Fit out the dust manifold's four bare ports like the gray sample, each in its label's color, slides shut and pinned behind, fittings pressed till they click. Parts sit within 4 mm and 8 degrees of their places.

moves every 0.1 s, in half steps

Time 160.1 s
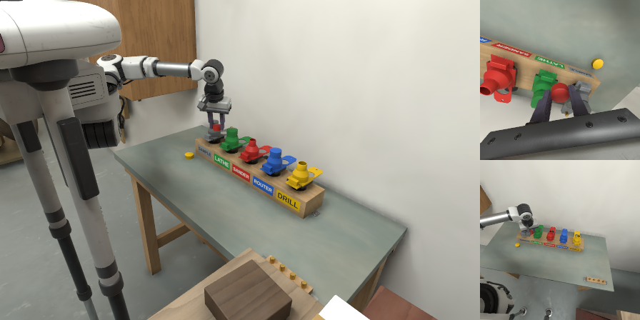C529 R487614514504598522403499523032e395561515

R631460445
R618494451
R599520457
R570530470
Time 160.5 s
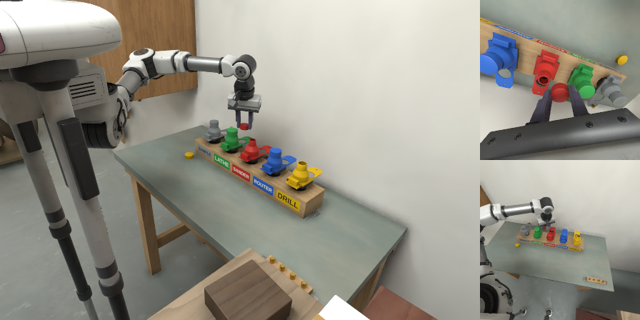C529 R512610502504598522403499522032e422557514

R543530483
R521522493499498498500
R505514498
R500506500
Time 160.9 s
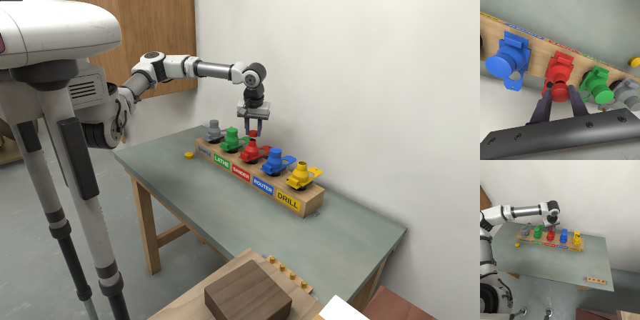C529 R518615500505598521402500522032e428560514

hold
hold
R498512501
R499524503
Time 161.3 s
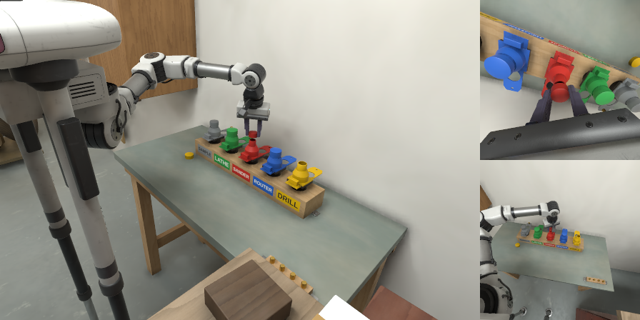C529 R518616500505598521402500522032e428560514

R499526503
R500522500
R500522500
R500526500
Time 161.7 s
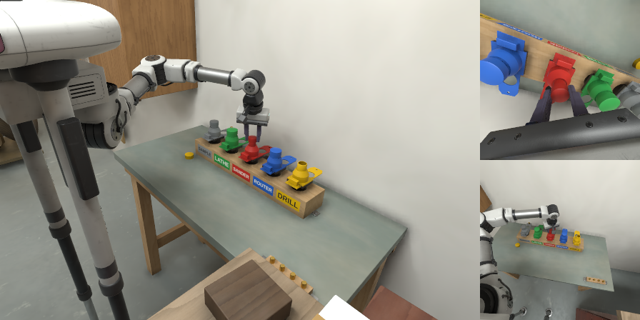C529 R518621500505598521402500522032e428563514

R500526500
R501526502
R501530502
R502534504
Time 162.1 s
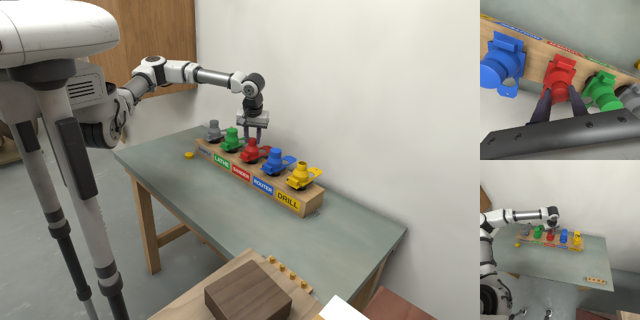C529 R518623500505597523402500522032e429563514

hold
R499534503498500501500
hold
hold
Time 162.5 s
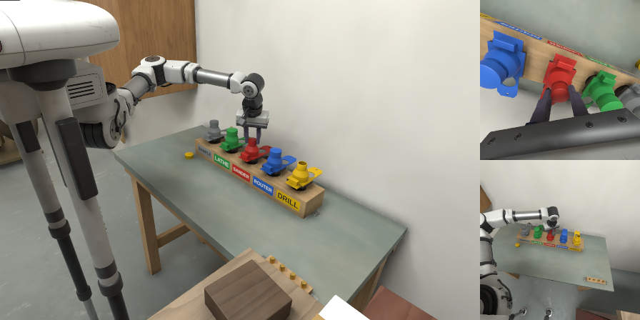C529 R518623500506597523402501522032e428563514

R501518502498500501500
R500504500500500500500
R500500500
R500496500
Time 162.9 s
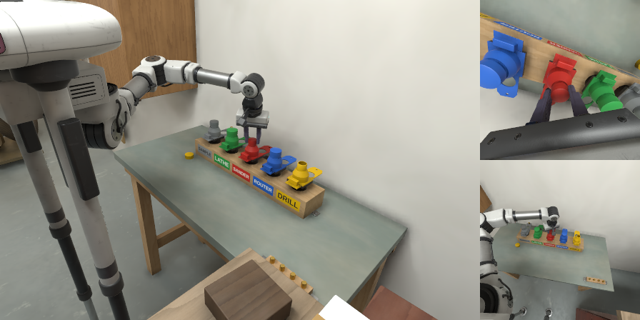C529 R518623500506597523402501522032e428563514

hold
hold
R500500500
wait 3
R500500500500500500510
R500500500500500500508
hold
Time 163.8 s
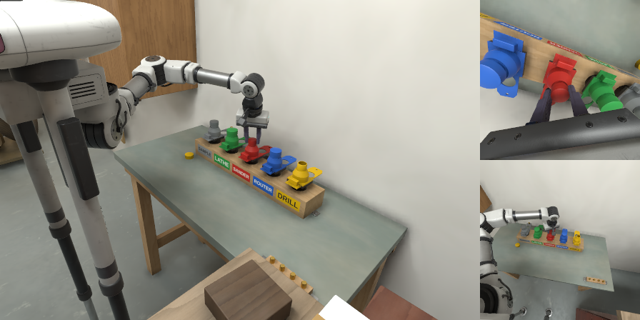C529 R518623500506597523402501522033e428563514

hold
hold
hold
hold
hold
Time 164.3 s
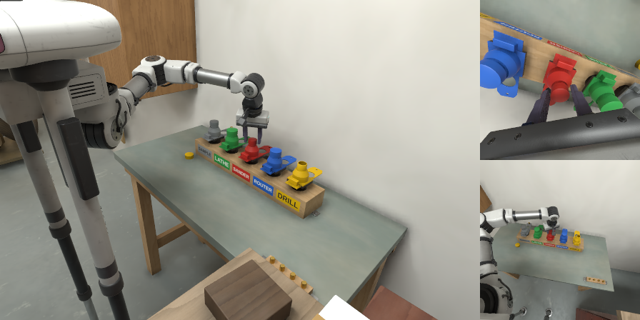C529 R518623500506597523402501522040e428563514

R498482501500500500520
R495464502
R478464510498502501500
R459474521496506502500
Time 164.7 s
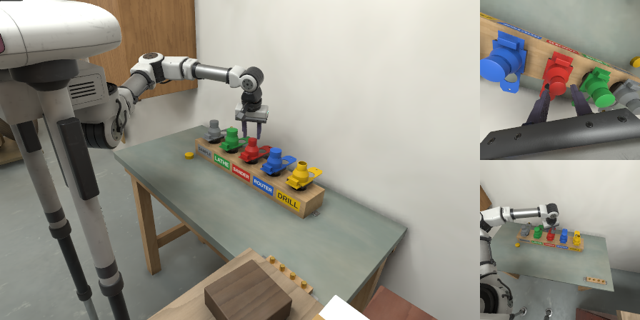C529 R516617501506597523403501522041e426560514

R431486536495510504500
R408494549492514506500
R391500556490516507500
R384502559489516505500
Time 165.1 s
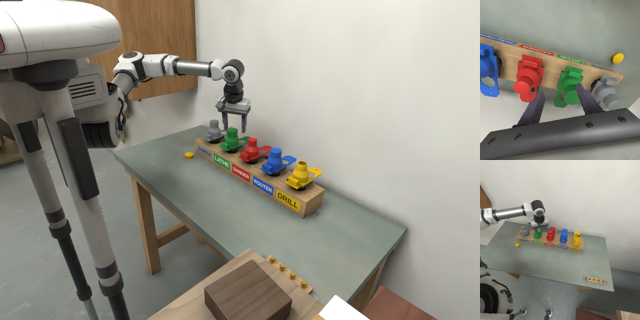C529 R497615511504598517405499532060e406561516

R382506560489518505500
R382512560489518505500
R383530562489516505500
R385552561489516505500
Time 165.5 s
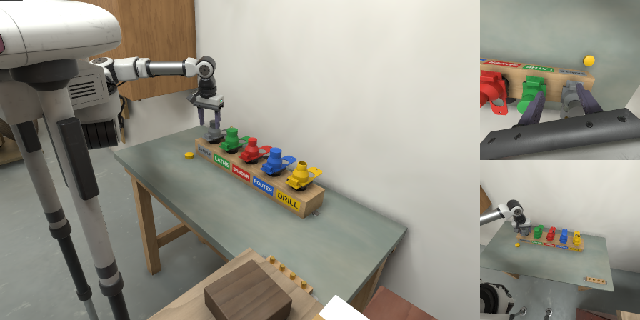C529 R472618524503600508410499544060e380566512

R393574555491516504500
R409588546491514504500
R436590533495508502500
R462580522497504503500e478548490
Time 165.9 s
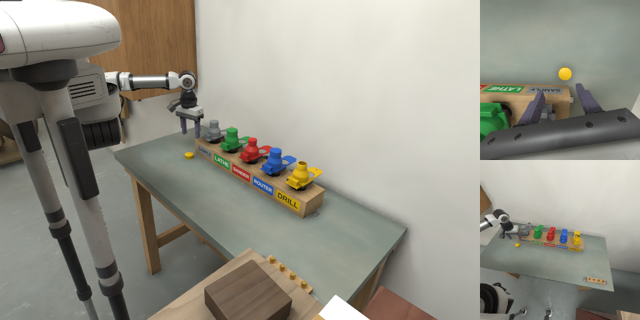C529 R452636534501600501415500552060e365577506

R483558510e492532497
R495536502500502500500e497516497
R500516500e500506500
hold
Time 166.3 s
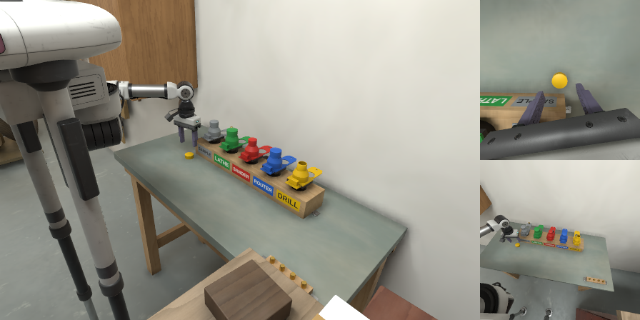C529 R450645535500600501416500554060e364582506

hold
hold
R499508498
R499518498
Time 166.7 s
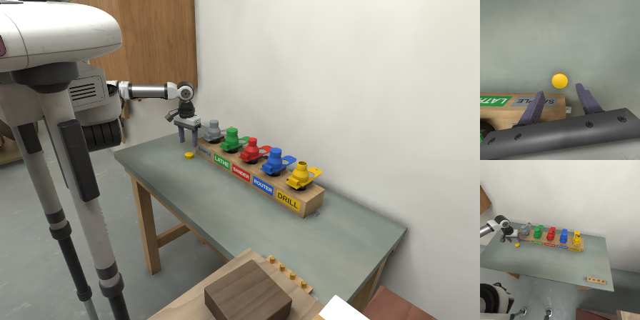C529 R450645535500600501416499554060e364582506

R502534499
R502546499
R499552498501498502500
R500550500
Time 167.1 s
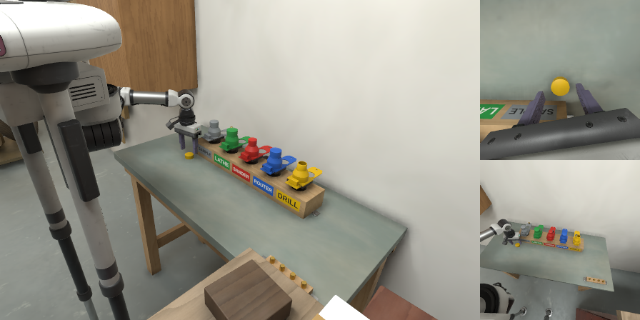C529 R450654535499600501415499553060e365587506

R500540500500500500500
R500524500
R500510500
hold
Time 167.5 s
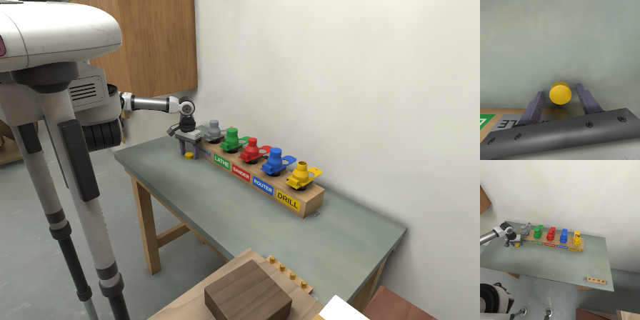C529 R450660534499600501415499553060e365589506

hold
R500500500500500500466
hold
hold
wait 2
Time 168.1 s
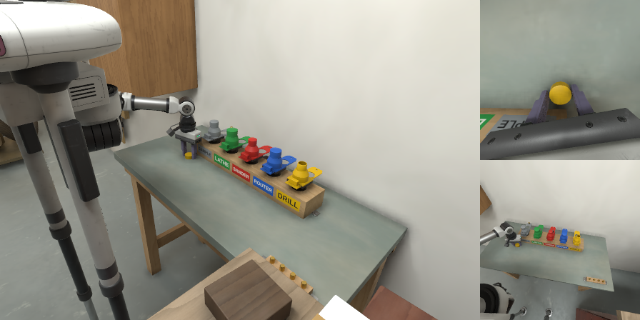C529 R450660534499600501415499553038e365589506

hold
hold
hold
R500486500
R502466499e500490500
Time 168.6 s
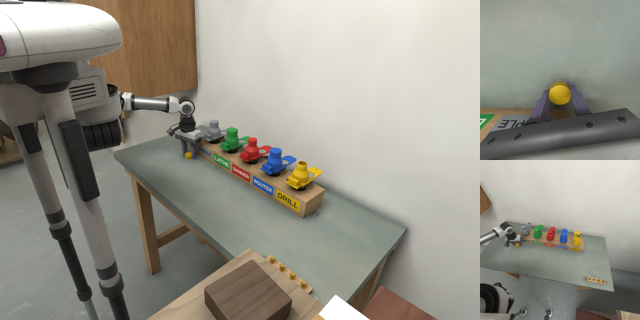C529 R450659534499600501415499553037e365589506

R510436493
R524414480
R550400464
R573394447
